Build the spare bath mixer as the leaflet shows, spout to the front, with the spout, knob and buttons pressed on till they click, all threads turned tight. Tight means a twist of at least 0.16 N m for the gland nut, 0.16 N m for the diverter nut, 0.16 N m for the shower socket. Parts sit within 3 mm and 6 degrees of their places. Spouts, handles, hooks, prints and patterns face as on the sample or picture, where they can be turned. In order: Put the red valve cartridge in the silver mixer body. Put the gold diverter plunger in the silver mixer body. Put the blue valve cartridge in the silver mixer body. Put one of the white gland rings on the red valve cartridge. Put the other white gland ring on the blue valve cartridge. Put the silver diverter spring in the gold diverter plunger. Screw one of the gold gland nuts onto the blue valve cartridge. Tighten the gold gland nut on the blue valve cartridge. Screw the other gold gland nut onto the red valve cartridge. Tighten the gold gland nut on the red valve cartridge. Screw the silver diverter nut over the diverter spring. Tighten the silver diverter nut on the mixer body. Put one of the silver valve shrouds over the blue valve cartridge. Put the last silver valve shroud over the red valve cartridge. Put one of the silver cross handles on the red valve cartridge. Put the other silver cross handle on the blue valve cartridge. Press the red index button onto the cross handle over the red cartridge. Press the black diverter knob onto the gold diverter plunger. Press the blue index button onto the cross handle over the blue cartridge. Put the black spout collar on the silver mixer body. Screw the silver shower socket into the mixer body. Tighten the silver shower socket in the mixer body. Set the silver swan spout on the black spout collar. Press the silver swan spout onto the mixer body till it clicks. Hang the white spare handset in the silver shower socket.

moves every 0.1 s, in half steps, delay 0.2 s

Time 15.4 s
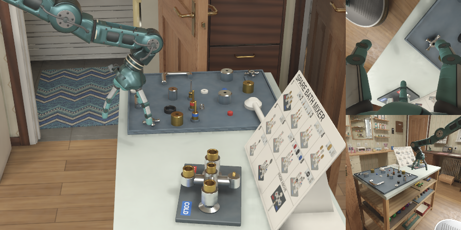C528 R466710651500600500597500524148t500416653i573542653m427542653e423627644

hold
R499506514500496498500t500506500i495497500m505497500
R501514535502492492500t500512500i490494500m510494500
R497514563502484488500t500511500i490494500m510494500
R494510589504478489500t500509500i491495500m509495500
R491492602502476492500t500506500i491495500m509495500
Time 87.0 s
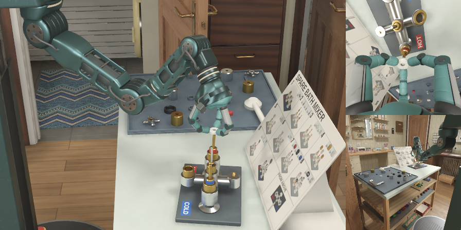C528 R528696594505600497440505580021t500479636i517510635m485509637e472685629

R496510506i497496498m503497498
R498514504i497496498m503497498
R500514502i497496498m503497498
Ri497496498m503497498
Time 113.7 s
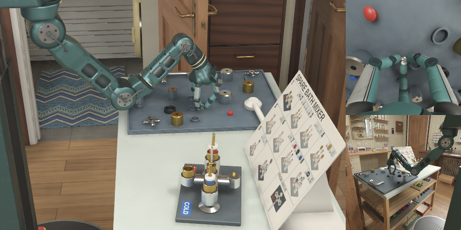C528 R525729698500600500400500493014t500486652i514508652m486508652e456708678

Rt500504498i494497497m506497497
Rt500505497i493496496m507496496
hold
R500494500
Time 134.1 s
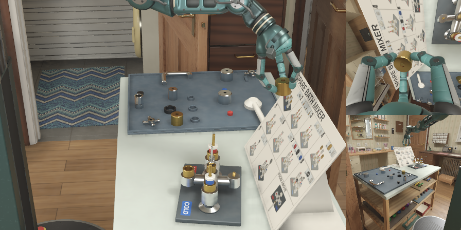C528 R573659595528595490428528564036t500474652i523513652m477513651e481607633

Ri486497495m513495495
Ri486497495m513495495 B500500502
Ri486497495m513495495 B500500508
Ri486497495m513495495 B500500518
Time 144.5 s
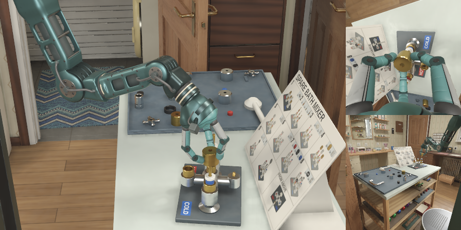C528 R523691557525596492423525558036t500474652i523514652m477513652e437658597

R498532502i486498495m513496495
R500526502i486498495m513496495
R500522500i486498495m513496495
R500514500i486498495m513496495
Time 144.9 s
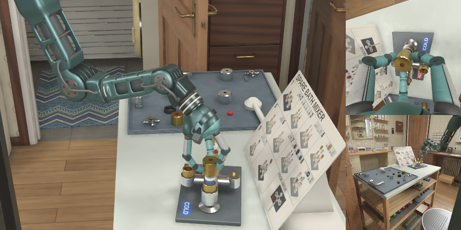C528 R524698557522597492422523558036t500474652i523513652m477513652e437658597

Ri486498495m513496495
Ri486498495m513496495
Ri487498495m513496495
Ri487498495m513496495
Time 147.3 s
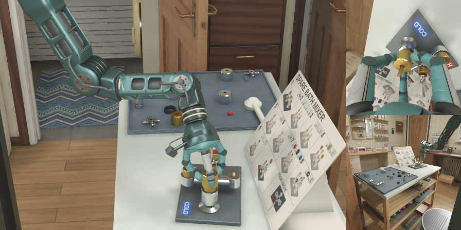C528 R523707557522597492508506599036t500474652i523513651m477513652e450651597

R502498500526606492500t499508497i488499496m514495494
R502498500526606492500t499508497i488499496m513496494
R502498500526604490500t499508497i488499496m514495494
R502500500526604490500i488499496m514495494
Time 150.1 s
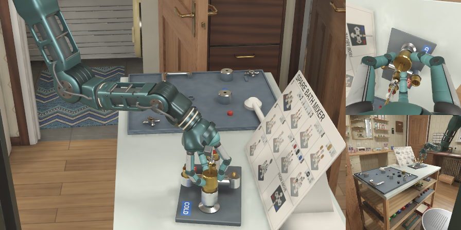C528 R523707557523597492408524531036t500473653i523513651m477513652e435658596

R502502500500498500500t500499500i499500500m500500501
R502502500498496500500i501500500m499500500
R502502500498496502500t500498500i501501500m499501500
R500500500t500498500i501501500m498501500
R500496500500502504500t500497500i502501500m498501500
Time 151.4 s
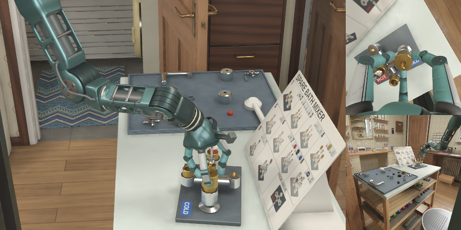C528 R523706557520598491419511442045t500468653i527515652m474515652e442653587

R502500500480398510500
R500500498480398510500
R500498500478398510500
R500498500478398510500
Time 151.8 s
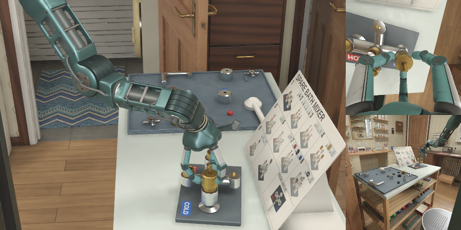C528 R523706557520597491482495402047t500468653i528516653m473516652e453644580

R500500500480398510500
R502500502480398510500
R502498502478398510500
R502498502478398510500
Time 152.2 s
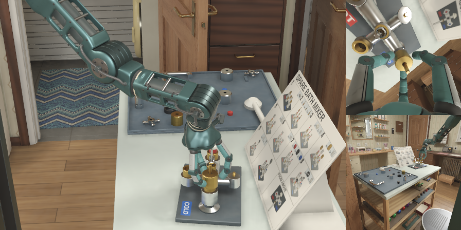C528 R523706557521597491554481418047t500468653i527516653m473516652e464633578

R500498502478398510500
R500500500478398510500
R500500500478398512500
R502498500478398510500
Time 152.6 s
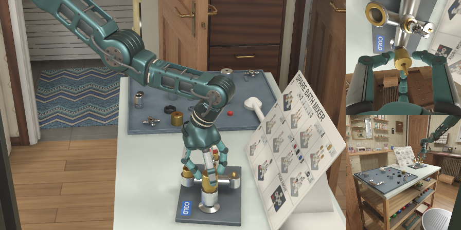C528 R523706557521597491596478482047t500468653i527516653m473516652e469630584

R500500502478398510500
R498502502478398510500
R498500500478398510500
R498500500478398510500
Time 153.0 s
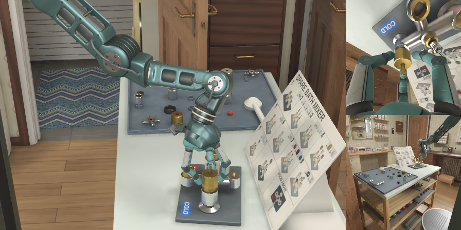C528 R524706557521597492582487556047t500468653i527516653m473516652e464639592

R498500500478398510500
R498502502478398508500
R498502502478398508500
R498500500478398508500
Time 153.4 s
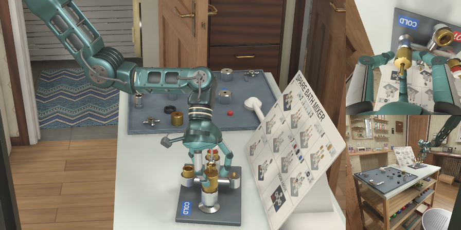C528 R524706557520598492520504598047t500468653i527516653m473516652e452650597

R500500498480412508500
R500500498488450504500
hold
hold
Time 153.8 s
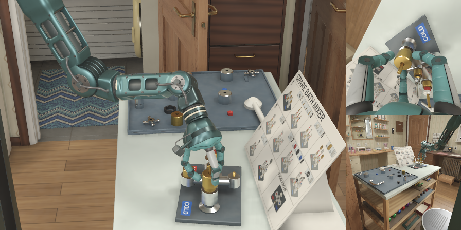C528 R524706557520598491462516591047t500468653i527516653m473516652e442656598

Rt500502500i499499500m501500500
R500500502500502500500t500506500i495497500m504498500
R498500502500504500500
R500500500502510498500t500506500i495497500m504498500
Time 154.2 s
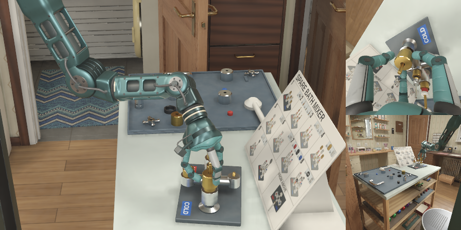C528 R524706557520597491461517591043t500470653i526515653m474515652e442656599

R500500500510544496500t500501499i500500499m504498500
R502500502518584492500t500503499i497498499m501499500
R502500502522602490500t500508497i491495496m508495497
R502500500522606490500t500514494i484491493m514492493
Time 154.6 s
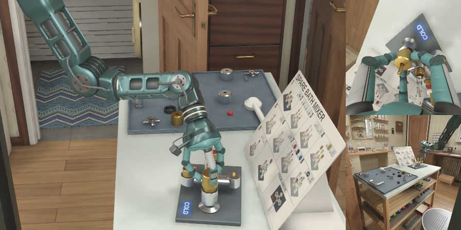C528 R523706557521597491493510599039t500472653i525514653m476514653e447653598

R502500500522606490500t500517493i481489491m518490491
R502500500522606490500
R502498502524604490500
R502498502524604490500
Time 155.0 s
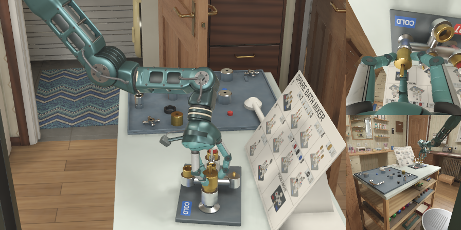C528 R523706557521597490565494575036t500474652i523513652m477513652e460644594

R502498502524604490500t500514495m518490491
R502500502524606488500
R502500500524606488500
R502500500524606488500t500513496i484491493m517491492
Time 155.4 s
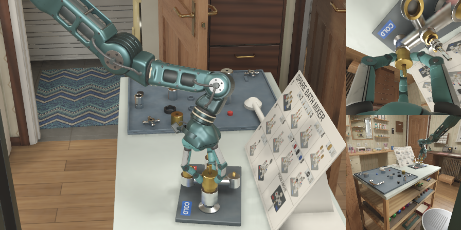C528 R523706557520598490598481506035t500475652i523513652m477513653e469632586

R504500500524606488500t500509497i487493495m513493494
R504502500522606488500t500510497i486492494m514492493
R502502500522604486500t500512496i484491492m516491492
R502502500522604486500t500513495i482490491m517490492
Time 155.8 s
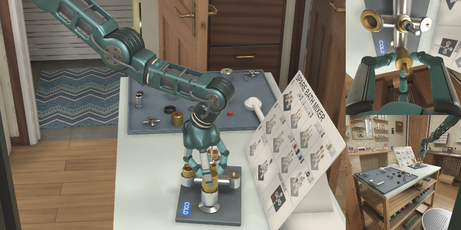C528 R523706557519598490571480432036t500474652i523513653m477513652e468629579

R502502500522606486500t500514495i481490491m518490492
R502500500522606488500t500513496i483491492m515492494
R502500500522606486500t500511496i485492493m514493495
R502500500522604486500t500510497i486493494m512494496
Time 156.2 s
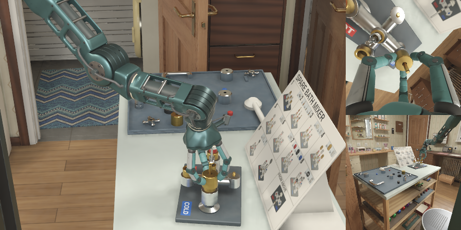C528 R523706557519598490500490400035t500474652i523513653m478513651e456641579

R502500500522604486500t500511496i485492493m513493495
R502502500522606488500t500510496i486493494m512494496
R500502502522604488500t500511495i486492493m513493495
R502502502520598488500t500513495i484491492m515492494
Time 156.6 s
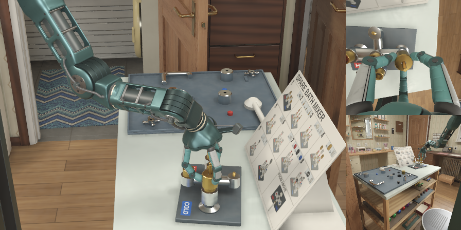C528 R523706557519598491429507429035t500474653i523513653m477513651e445651585

R502502502512562492500t500514494i482490491m516491493
Rt500515494i482490491m517491492
Rm517491493
hold
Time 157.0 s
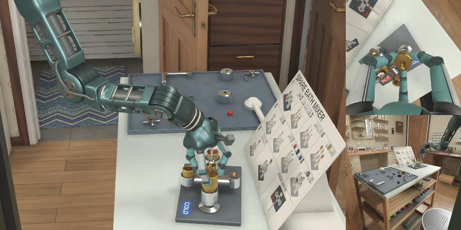C528 R523706557520598491406517470035t500474653i522513652m477513651e439656590

Rt500511496i486493494m513493495
Rt500504499i495497499m505497499
Rt500499500i501500500m499500500
R500502500498496500500t500499500
R500504500498488500500t500498500i501501500m499501500
R500504500490452504500t500498500i501501500m498501500
R500502500482416510500t500497500i502501500m497502500
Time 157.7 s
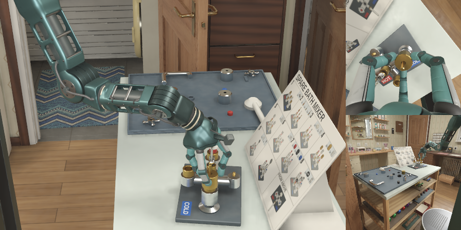C528 R524706557521597491406517470039t500473653i524514653m476514652e439656591

R500500500478398510500i502501500
R502500498480394510500i501501499
R502500500480394510500t500498499m501500500
R500498500478394510500m500500501
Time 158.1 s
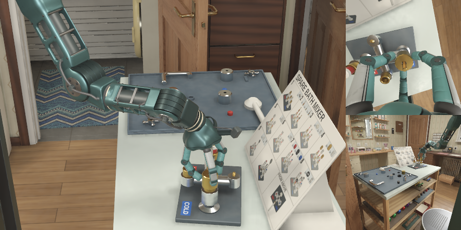C528 R523706557521597490434507425044t500470653i526515653m473515652e444651585

R500500502478396512500i500500501
R500498500478396512500
R502498500478396510500
R502498500478394510500
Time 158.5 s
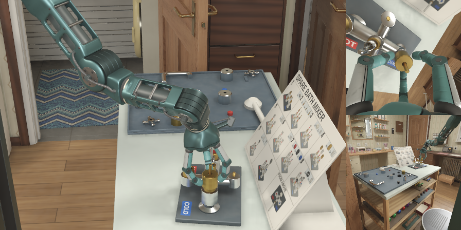C528 R524706557521597491515487402047t500468652i527516652m473516652e460637578

R500500502478394512500
R500500502478396512500
R500498502478396510500
R500498502478394510500i501500500
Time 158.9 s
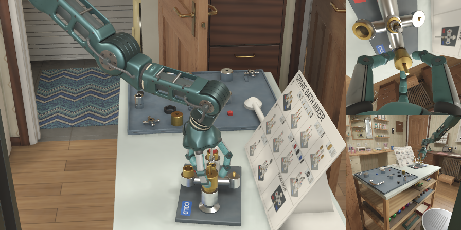C528 R524706557521597491580478445047t500468652i527516653m473516653e469629581

R500500502478394510500
R500500500476396510500
R500502500476396510500
R500500500478396510500
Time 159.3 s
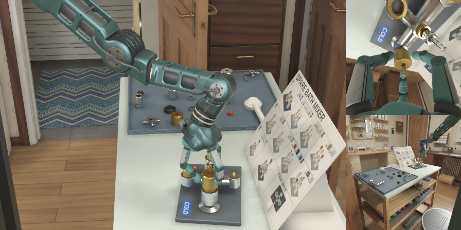C528 R524706557521597492597480512047t500468652i527516653m473516653e468633587

R498500500478396510500
R498500500476396510500
R498500502476396510500
R498500502478394510500
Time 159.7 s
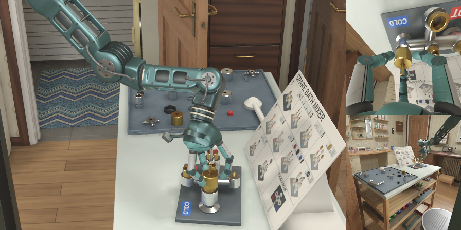C528 R524706557521597492561494579047t500468652i528516653m473516653e459644594

R498502500478394510500
R498502498478402508500
R500500498486440504500
R500498500494478502500
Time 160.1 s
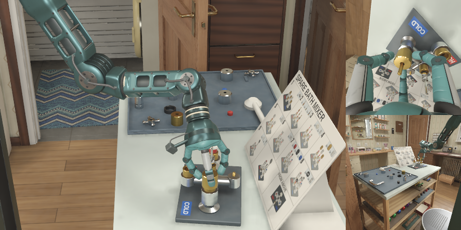C528 R524706557520598491478513597047t500468652i528516653m473516653e444655598

R500500500
hold
hold
R500500500
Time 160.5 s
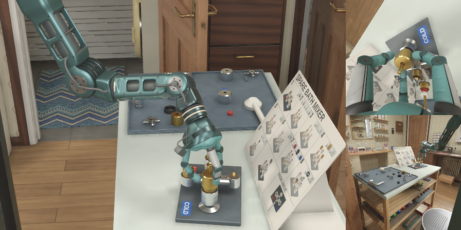C528 R524706557520597490461517590047t500468652i528516653m473516653e442656599

Rt500504500i495497500m505497500
R500500500502502498500
Rt500504500i495497500m505497500
R500500500500504500500t500504500i499499499m505497500
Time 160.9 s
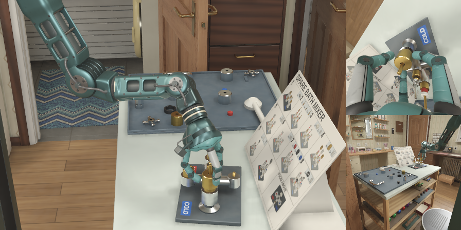C528 R524706557520597491461517590043t500470652i526515653m475515653e442656599

R502500500506526498500t500505500m500500499
R502500502514566494500t500504499i491495497m507496497
R500502500520596492500t500508496i485491494m512493494
R500500500522604490500t500510495i483490493m515492493
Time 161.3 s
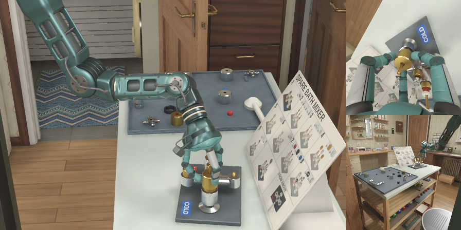C528 R524706557521597491475514596039t500473653i525515653m477513653e446654598

R502500500522606490500t500511496i483490493m516491493
R502500500522606492500t500512495i482490491m518490491
R502498500522604490500t500512495i481489491m519489491
R502498502522604490500
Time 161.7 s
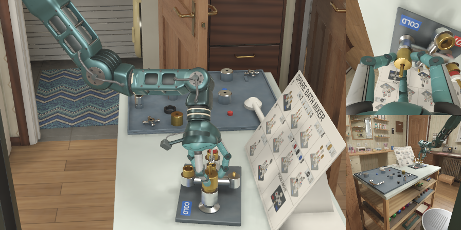C528 R524706557521597491550498587036t500474652i523513652m478513652e459645595

R502498502524604490500t500510497i483490493m517490492
R502498500524606488500t500512496i482490491m519489490
R502498500522606488500i482490491
R502498500522606488500t500511496i484491492m517490491
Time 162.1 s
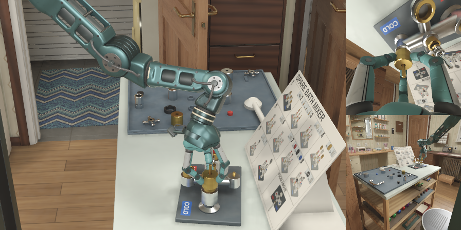C528 R524706557520598491595483526035t500474651i523513653m478513653e469633587

R502500500524606488500t500509497i485492493m516491492
R502500502524606488500t500508498i487493495m514492494
R502500502522604488500i487493494
R502502502522604488500i487493494
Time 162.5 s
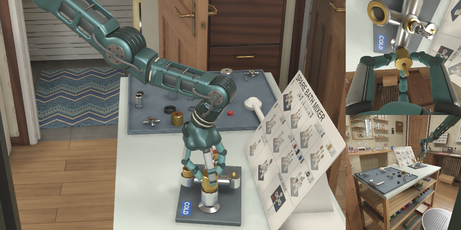C528 R523706557520598490583478448035t500473651i523513653m478513652e469628579

R502502502522606486500t500510497i486493494m514492494
R502502502522604486500
R502502502524604486500t500511496i484491492m515491493
R502500502524606488500t500513495i482490491m517490492
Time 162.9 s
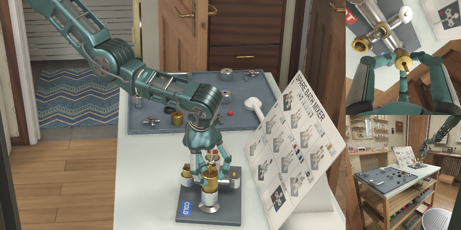C528 R523706556520598490519486403036t500473652i523513653m478513652e458639579

R502500502522606488500i481490491
R502502502520604488500
R504502502520604486500i482490491
R504502502520606486500
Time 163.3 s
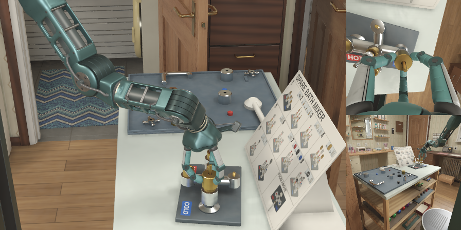C528 R523706556519598491445503417035t500473652i522513653m478512651e446650584

R504502502516582488500
R504502502508540492500
hold
hold
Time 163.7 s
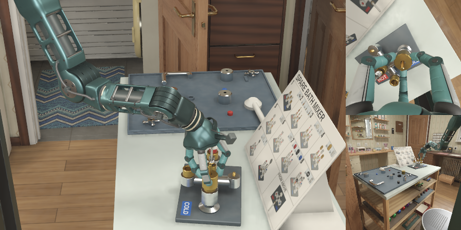C528 R523706557520598491407517468035t500473652i522513652m478513652e439656591

Rt500510496i486492494m513492495
R504502500498496500500t500504499i495497499m505497499
Rt500499500i501500500m499500500
R504504500498488502500t500499500
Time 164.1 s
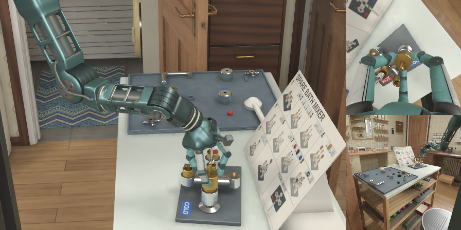C528 R523706557521597491406517470036t500473652i523513653m478513652e438656591

R502504500490454506500t500498500i501501500m499501500
R502504498482416508500t500497500i501501500m499501500
R502502498478398510500m498501500
R500500498478394510500i501500499m499501499
